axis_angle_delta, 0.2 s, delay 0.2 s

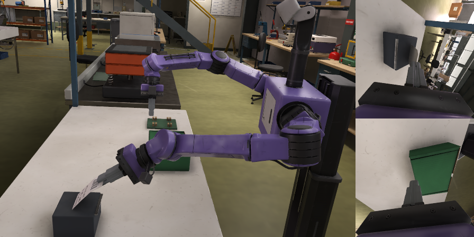R 610 -42 177, -5 27 -96, -98 -18 0, 0. L 652 489 152, 83 14 -53, 53 9 85, 0. Base. Camera 399 1256 626, 7 -94 -33, -99 -10 7

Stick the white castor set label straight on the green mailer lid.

right position: 0.0 0.0 0.0; rotation: -0.86 0.49 -0.15 0.1
left position: -2.5 -8.7 2.1; rotation: 0.60 -0.65 -0.46 0.1; gripper: 0.0
base: 0.0 0.0 0.0
